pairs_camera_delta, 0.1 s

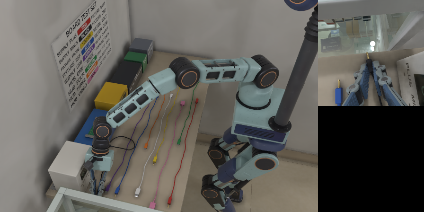R -242 338 1175, -14 93 33, -99 -15 1, 11. Base. Camera 1074, 0 -73 -68

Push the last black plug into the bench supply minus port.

position x=+2 y=-13 z=-14 rotation rx=+0.0 ry=+2.9 rz=+2.7 grip=-11 | base forward=+0 left=+0 turn_left=+0.0
